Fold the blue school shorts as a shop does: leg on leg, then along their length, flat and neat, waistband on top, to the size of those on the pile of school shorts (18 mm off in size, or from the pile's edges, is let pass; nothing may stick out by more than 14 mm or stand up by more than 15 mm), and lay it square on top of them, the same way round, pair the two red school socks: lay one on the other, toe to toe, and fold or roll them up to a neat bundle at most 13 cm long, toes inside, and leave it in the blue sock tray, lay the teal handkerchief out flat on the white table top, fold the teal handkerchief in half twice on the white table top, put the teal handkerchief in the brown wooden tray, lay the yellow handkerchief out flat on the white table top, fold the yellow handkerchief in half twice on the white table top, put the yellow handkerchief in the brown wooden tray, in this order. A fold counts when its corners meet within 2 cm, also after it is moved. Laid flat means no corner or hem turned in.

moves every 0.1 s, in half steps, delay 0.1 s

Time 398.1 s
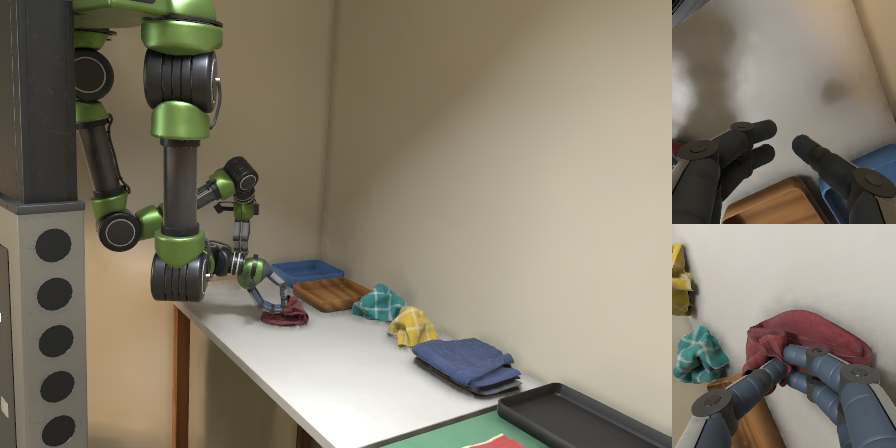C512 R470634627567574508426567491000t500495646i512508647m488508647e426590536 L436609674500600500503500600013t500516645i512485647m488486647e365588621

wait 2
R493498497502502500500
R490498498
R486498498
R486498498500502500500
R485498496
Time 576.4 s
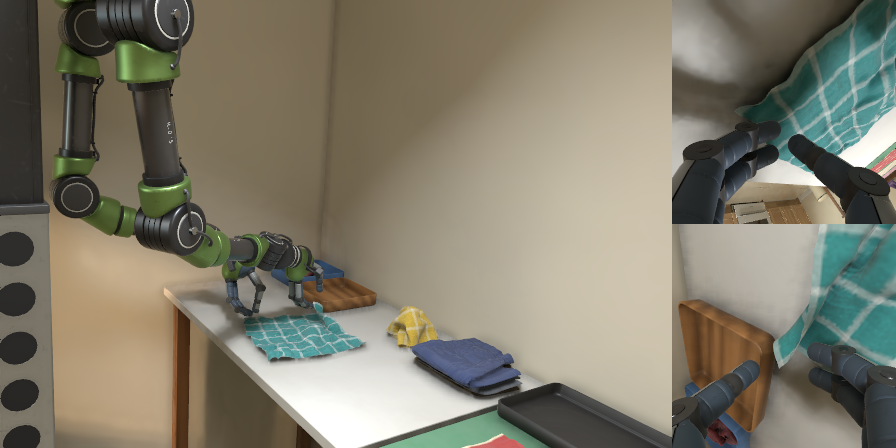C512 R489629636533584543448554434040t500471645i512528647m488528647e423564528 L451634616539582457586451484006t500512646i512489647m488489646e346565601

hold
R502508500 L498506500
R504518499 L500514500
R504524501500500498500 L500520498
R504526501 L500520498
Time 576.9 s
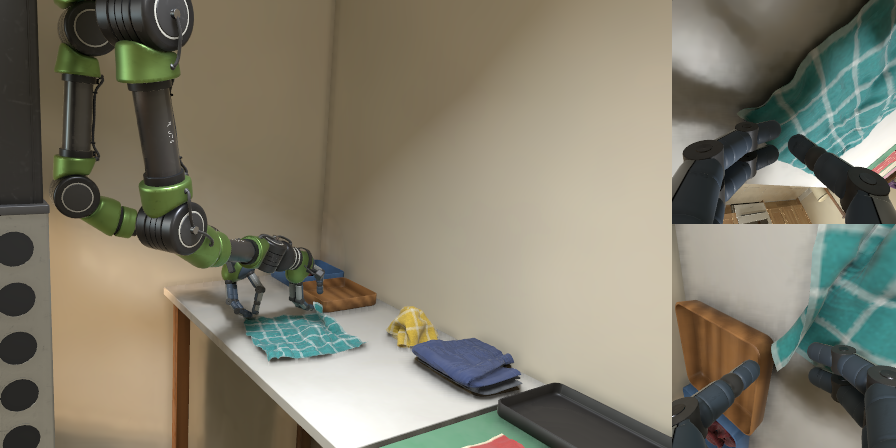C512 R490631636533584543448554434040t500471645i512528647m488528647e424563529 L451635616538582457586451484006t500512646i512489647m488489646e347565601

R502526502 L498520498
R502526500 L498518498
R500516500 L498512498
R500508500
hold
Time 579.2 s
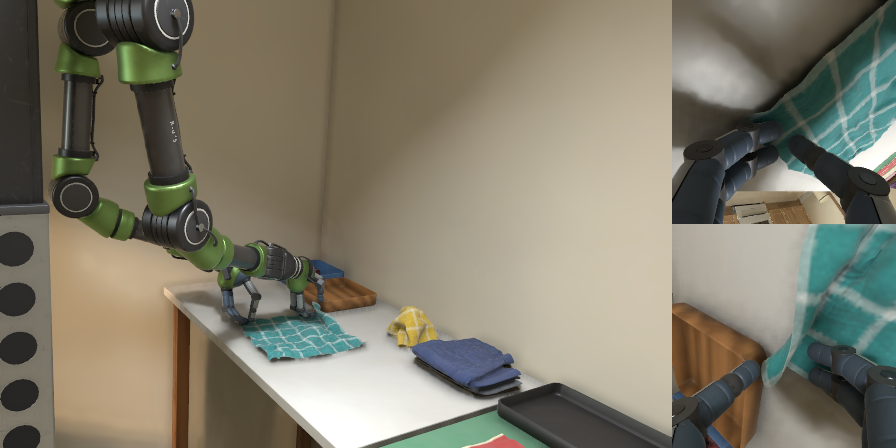C512 R490636637534584543448555434040t500471645i512528647m488528647e426563532 L448639614538582457586451484006t500512646i512490646m488489646e346565601

L475500484i500495502
L475500484
L476500486
L478502485i500495502
L482502489
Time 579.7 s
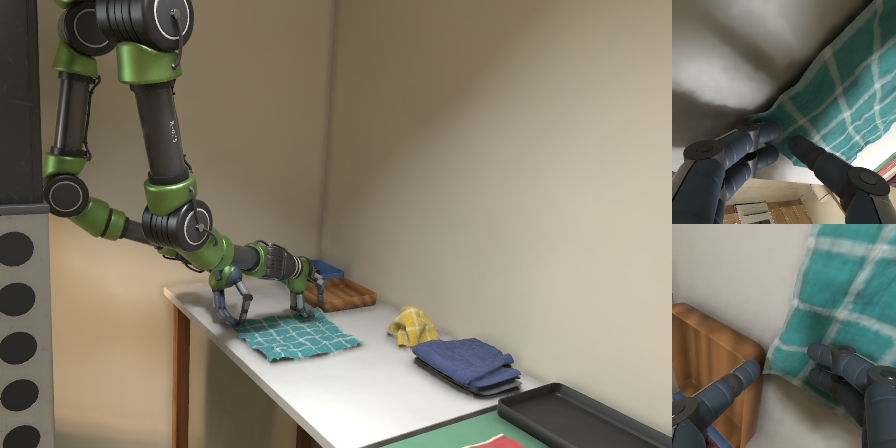C512 R490636637534584543448555434040t500471645i512528647m488528647e426563532 L443639611538582457586451484006t500512646i512489646m488489646e342564598

L487502492i500494502
hold
hold
hold
Rt500489500
Rt500476501 Li500493502
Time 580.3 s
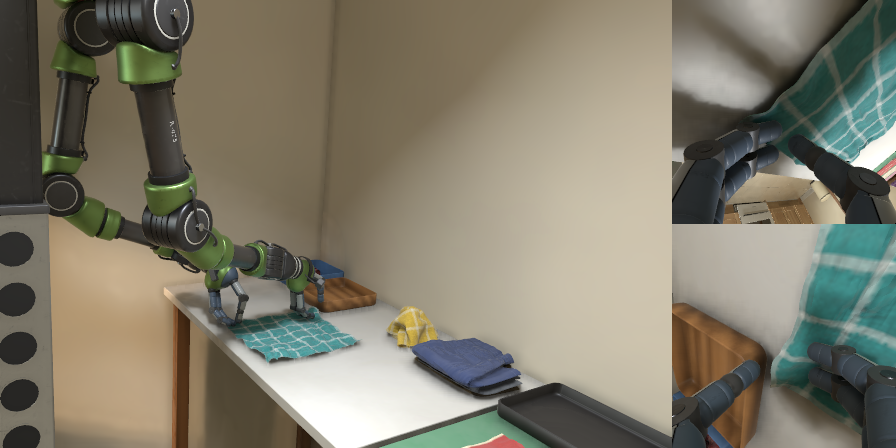C512 R490636637534584543448555434040t500471645i512528647m488528647e426563532 L441639611539582457586451484006t500512646i512490646m488489646e340563596

Rt500477501
Rt500482500
Rt500486500
Rt500489500
Rt500490499 Li500492503
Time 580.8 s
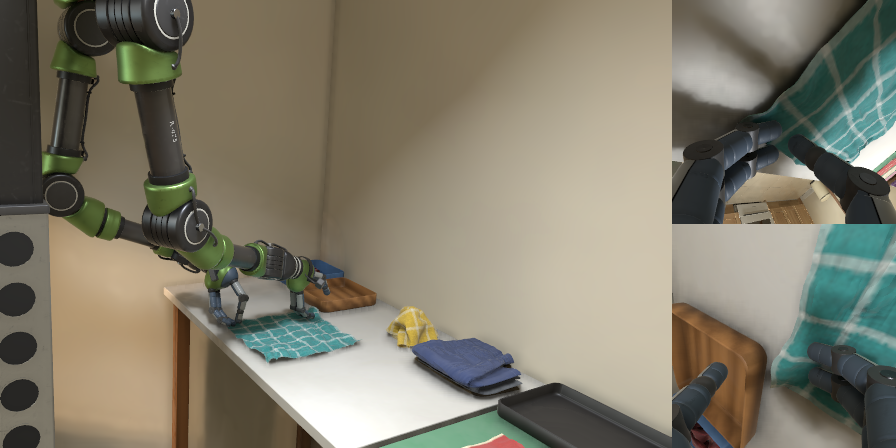C512 R490636637534584543448555434071t500440647i512528647m488528647e426563532 L441639610539582457586451484006t500512646i512490646m488489646e340563596

Rt500491499
hold
hold
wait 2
R500498502
R501498508
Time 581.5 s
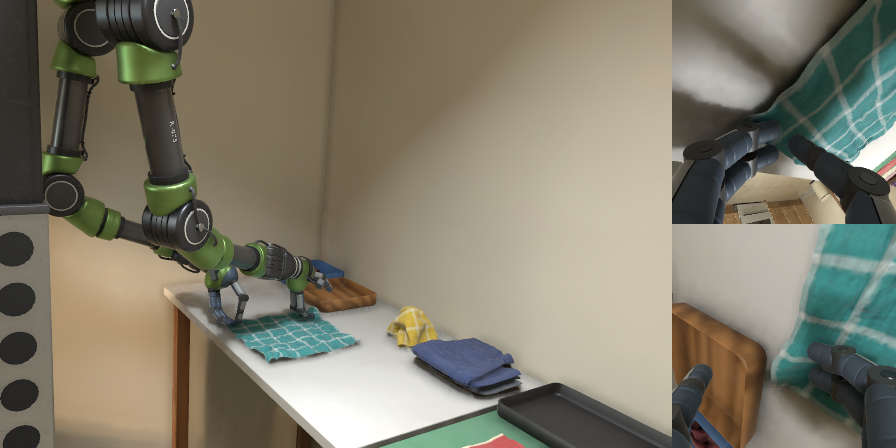C512 R490636637534584543448555434082t500429646i512528647m488528647e426563532 L441639610539582457586451484006t500512646i512489647m488489646e340563596

R502498516
R501500522 Li500492502
R504500526
R504500528
R504500526 Li500491503
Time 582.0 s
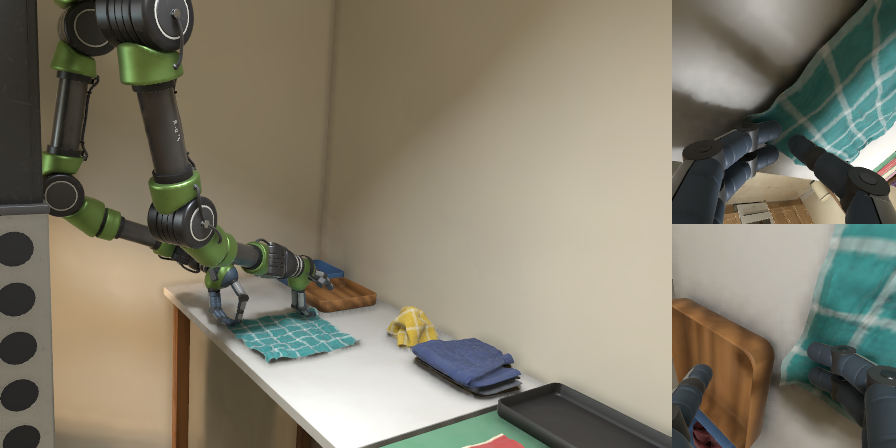C512 R491637641534584543448555434082t500429646i512528647m488528647e427562536 L441639610539582457586451484006t500512646i512489646m488489646e340563596

R504500526
R505502519
R504502516
hold
L497502496
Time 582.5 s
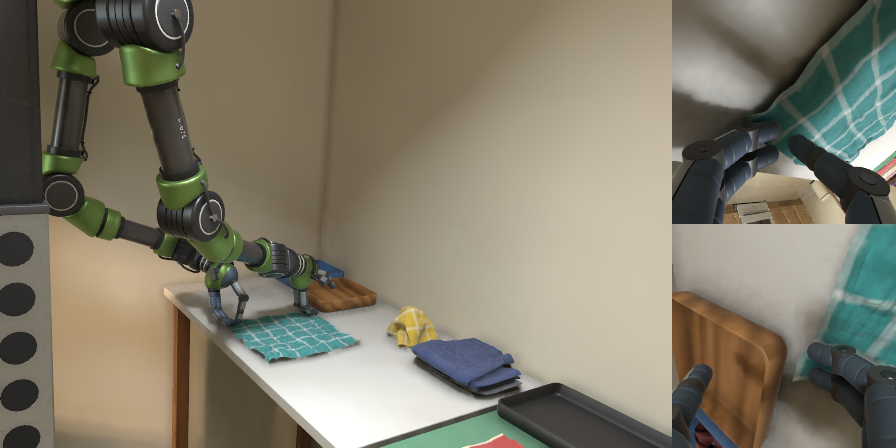C512 R492637646534584543448555434082t500429646i512528647m488528647e430560542 L441639611539582457586451484006t500512646i512489646m488489646e340563596

hold
hold
R493500495 L493502495
R489500492 L489502492
R484500488 L484502488
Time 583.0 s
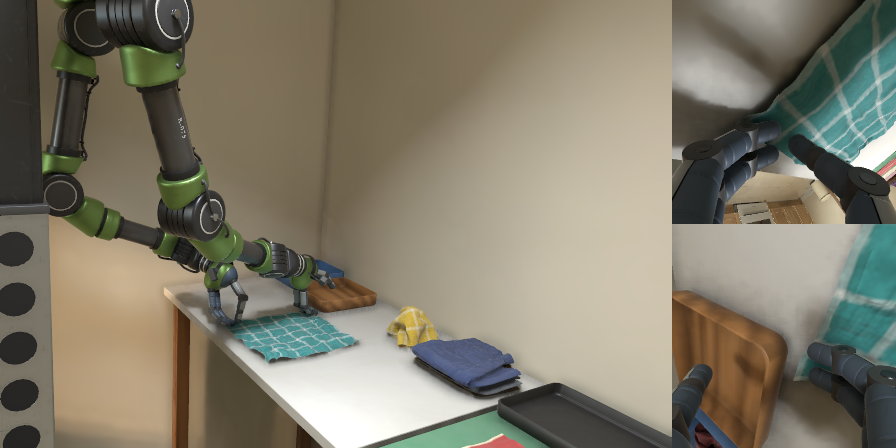C512 R492637646534584543448555434082t500429646i512528647m488528647e430560542 L441639610539582457586451484006t500512646i512489646m488489646e339563596

R484498488 L484502486
hold
R493498495 Li500492503
hold
hold
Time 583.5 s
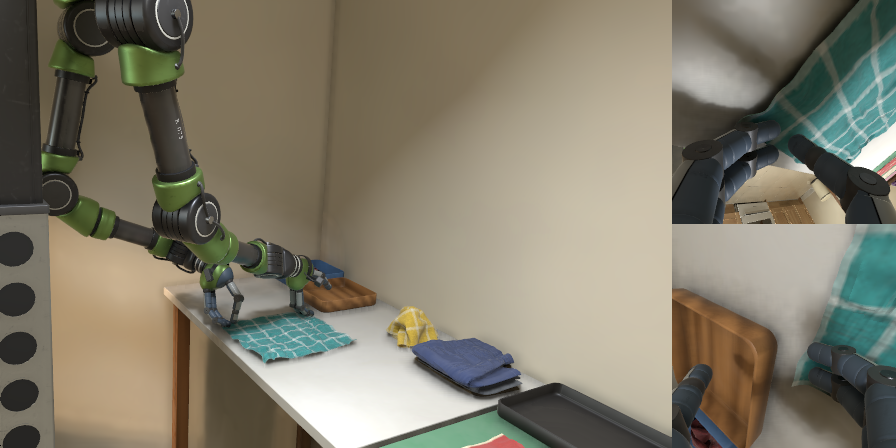C512 R490637644534584543448555434082t500429646i512528647m488528647e428561540 L439639609539582457586451484007t500512646i512488647m488489646e337563595

hold
R500482498t500508500i500495500m500495500 L498492498t500508500i500483502m500492500
R500466498t500512500 L498478498t500512500i500478501m500488500
R498450498500502502500t500511500 L496462503502500502500i500477501
R495446497499504506500t500511500 L495450505507498505500i500483500
R493444495497506509500t500511500 L494444513509498507500i500500499
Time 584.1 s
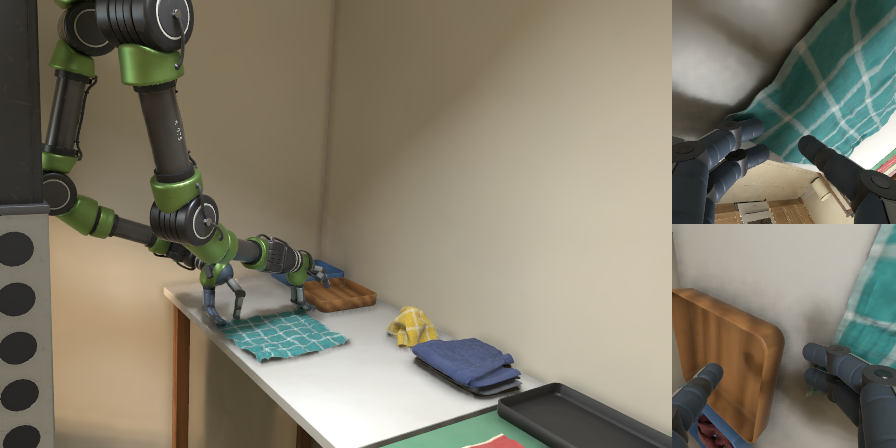C512 R490633644534584543448554434066t500440646i512524647m488524647e427561538 L438636609538582457586451484030t500522646i512471648m488479646e336562594

R487448492496506513500t500511500 L488442530512498510500i500509499
R480454487494508515500t500511500 L481440551514496514500i500511499
R475458484495510519500t500511500 L478440566517496518500
R473456482495510519500t500511500 L477440574517494518500
R473452480493510523500t500511500 L483440575517494516500
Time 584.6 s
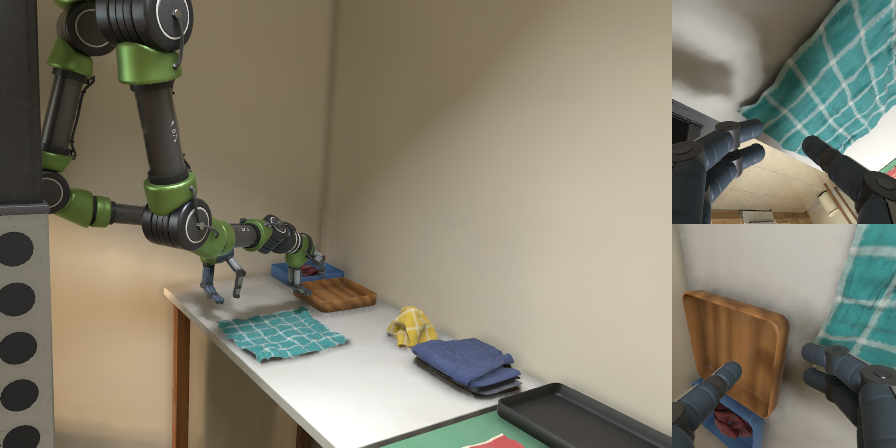C512 R487623643528588539440548436049t500457646i512523647m488523647e425563533 L436624617532588465590460481031t500524646i512475647m488477646e333561591

R474448478494510525500t500512500 L489442576519494515500
R478444475494512527500 L495442576519494515500
R480446473494512525500t500505499i500495499m500496499 L501444575519494515500
R484452474493510521500t500504500i500500499m500501500 L504452564514494512500
R487462478494506517500t500506498i500497499m500497499 L504464550511496508500
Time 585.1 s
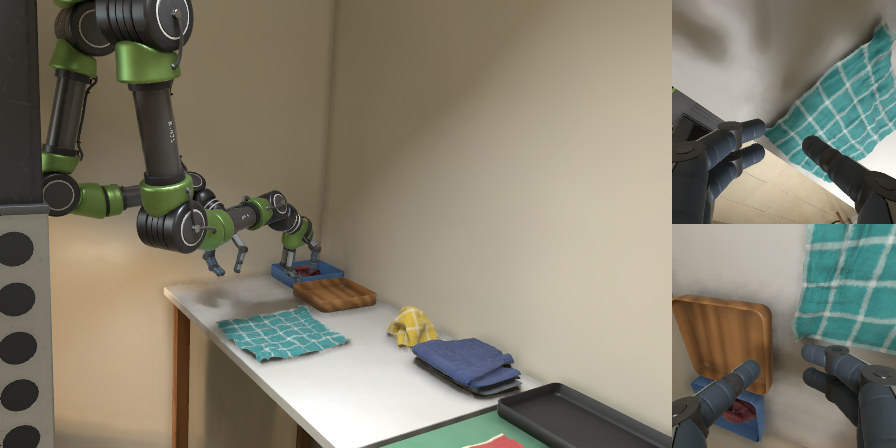C512 R482612638515593533427533440034t500472646i512522647m488522646e424563531 L433612634523595479594473481031t500524646i512476647m488477646e339563592

R492476485t500511497i500494498m500494498 L502478528507498505500
Rt500501500i500502500m500501500
Ri500504501 L498496502
hold
hold
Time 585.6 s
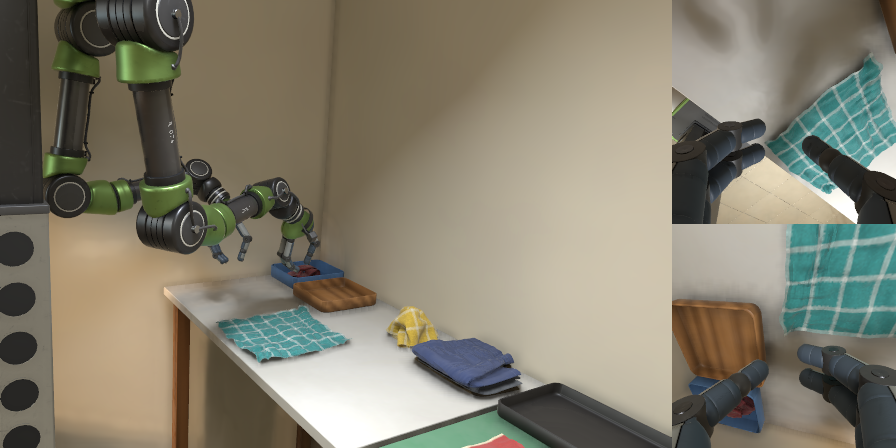C512 R480607635508595530423526441027t500477645i512521646m488521646e424563530 L434607641519597484596478482031t500524646i512476647m488477646e343564595

hold
B501494500
B502483500
B504470500
B505459500
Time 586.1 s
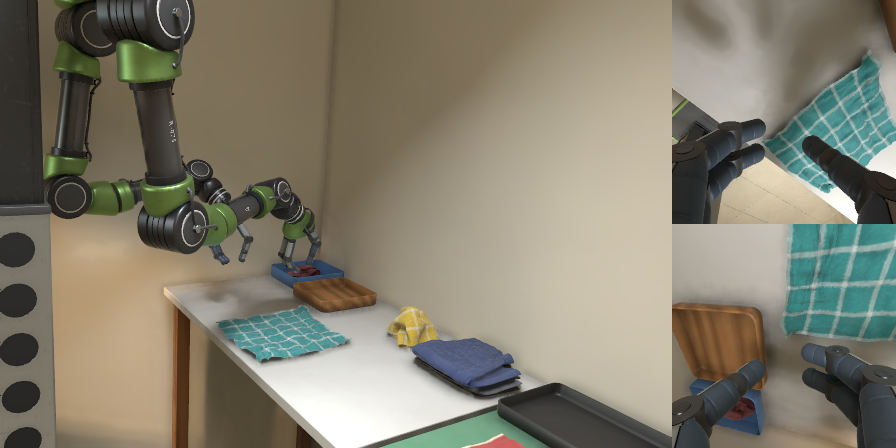C512 R482607633509595530423526441030t500476645i512523646m488522646e426563528 L436607639520597483596477482031t500524646i512476647m488477646e344564593

B506449500
B507442500
B508436500
B508433500
B508432500
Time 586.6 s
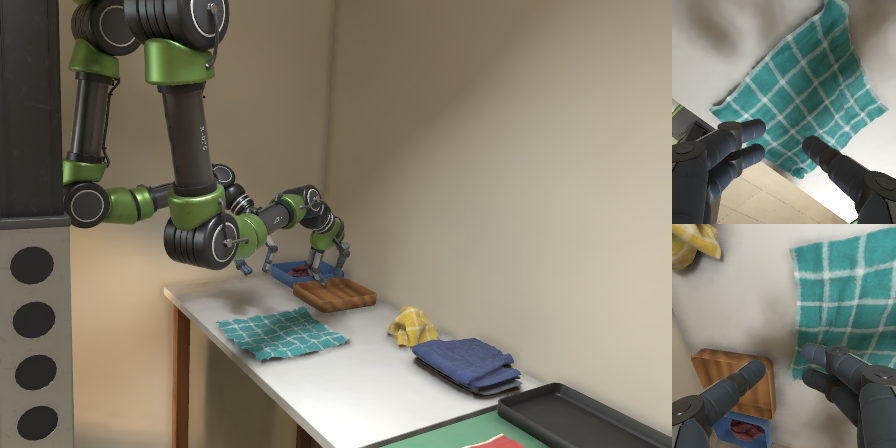C512 R501607610509595530423526441030t500476645i512523646m488522646e443563508 L456607616519597484596478482031t500524646i512476647m488477646e362564573

B508434500
B508438500
B507444500
B506452500
B505462500
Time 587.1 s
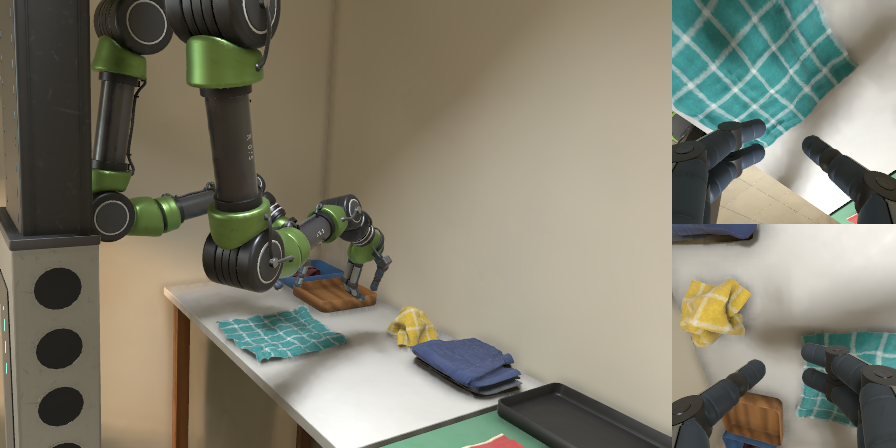C512 R523607585508595531423526441030t500476645i512523646m488522646e465563482 L477607591519597484596478482031t500524646i512476647m488477646e384564547

L494500503 B504473500
B502485500
hold
hold
hold
